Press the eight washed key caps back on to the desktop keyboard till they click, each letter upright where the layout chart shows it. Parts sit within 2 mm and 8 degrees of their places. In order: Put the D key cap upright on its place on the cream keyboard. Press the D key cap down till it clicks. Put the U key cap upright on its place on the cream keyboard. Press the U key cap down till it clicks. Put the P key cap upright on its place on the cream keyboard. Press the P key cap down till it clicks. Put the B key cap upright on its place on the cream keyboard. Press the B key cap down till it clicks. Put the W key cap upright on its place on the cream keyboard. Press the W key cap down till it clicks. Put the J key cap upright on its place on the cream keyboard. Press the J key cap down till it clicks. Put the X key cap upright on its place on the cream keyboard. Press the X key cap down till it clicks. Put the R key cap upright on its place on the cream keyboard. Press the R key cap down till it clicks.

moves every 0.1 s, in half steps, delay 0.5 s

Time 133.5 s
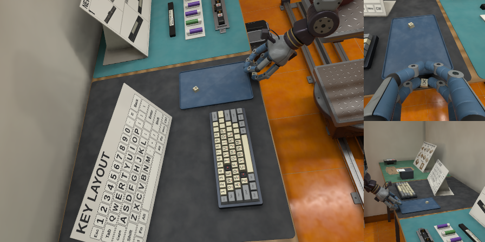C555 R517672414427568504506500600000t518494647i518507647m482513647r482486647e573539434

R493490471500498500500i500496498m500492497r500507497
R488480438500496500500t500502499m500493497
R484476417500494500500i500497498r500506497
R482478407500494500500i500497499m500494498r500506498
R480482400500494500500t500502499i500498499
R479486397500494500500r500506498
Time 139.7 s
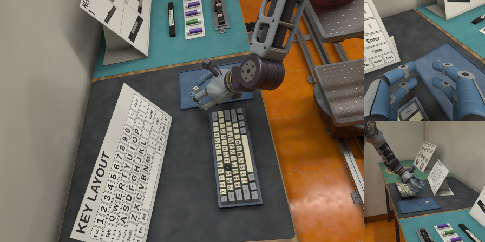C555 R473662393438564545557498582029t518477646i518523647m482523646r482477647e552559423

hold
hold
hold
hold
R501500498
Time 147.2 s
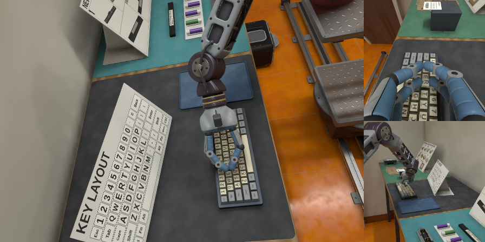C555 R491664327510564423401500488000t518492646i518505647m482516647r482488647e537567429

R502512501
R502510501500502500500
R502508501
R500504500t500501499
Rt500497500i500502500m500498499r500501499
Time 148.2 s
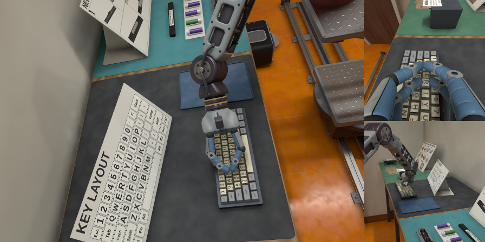C555 R491667328508563423401500489000t518492646i518505646m482515647r482488647e537567428

R517496505501500487500
R514498504502500490500
R507504503
R502508501
R500510500
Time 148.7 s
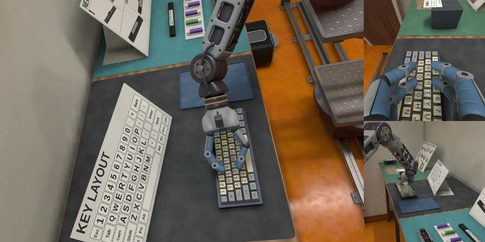C555 R493666328511563423401503489028t518478646i518521646m482522646r482478646e537567429

R500508500
hold
hold
R499482513500500500500t500496500i500504500m500506501r500496500
R498460530499500502500t500492500i500508500m500511501r500492500
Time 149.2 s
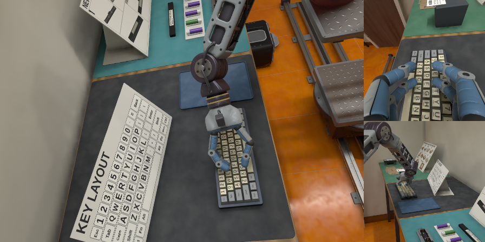C555 R496666329515563424401510489029t518477646i518523646m482522646r482477646e537567429

R496446553499500506500t500490500i500511500m500512500r500490500
R495450572500500509500t500489500i500512500m500511500r500489500
R491450581498500510500t500489500i500512500m500510500r500488500
R492454577499498508500t500489500i500512500m500510500r500488500
R494462563499498506500t500489500i500511500m500511500r500488500
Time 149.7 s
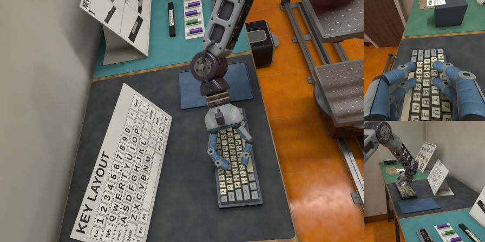C555 R495663332514563423401509490036t518473646i518526646m482527647r482474646e538563431

R496472544500500504500i500508500
R497486523501500503500
hold
R500502500
hold
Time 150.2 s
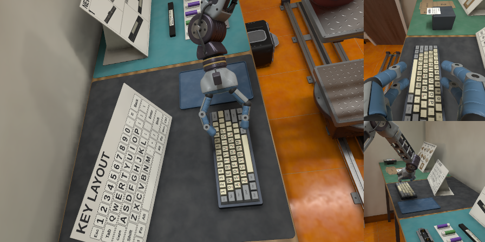C555 R494650351509563423401502489071t518456646i518543647m482543647r482457647e542548445

hold
hold
hold
hold
hold
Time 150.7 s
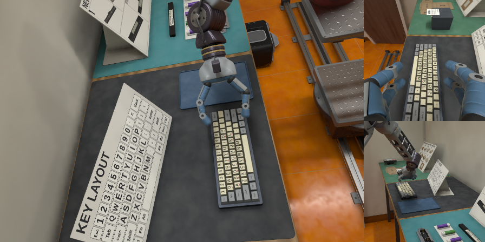C555 R493649354509563423401500489079t518452646i518548647m482547647r482453646e542546447

hold
hold
hold
hold
hold
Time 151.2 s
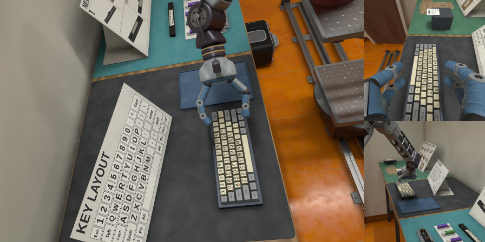C555 R493649354509563423401500489079t518452646i518548647m482547647r482453646e542546447

done
